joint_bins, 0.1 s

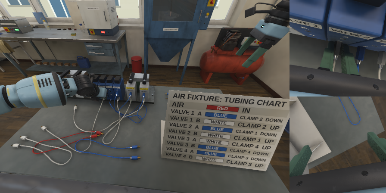R joints 132 35 -93 45 105 -104 -60, 622 -363 1190, 6 17 -98, 95 -31 0, 110. L joints 107 52 -102 97 59 -55 57, 612 305 914, 52 0 -85, 0 -100 0, 15. Torso joints 453. Base. Head 5 44. Camera 168 7 1372, 72 6 -69, 9 -100 0

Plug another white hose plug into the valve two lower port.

128 128 128 128 128 128 128 255 128 127 128 126 130 128 126 62 128 128 128 128 128 128
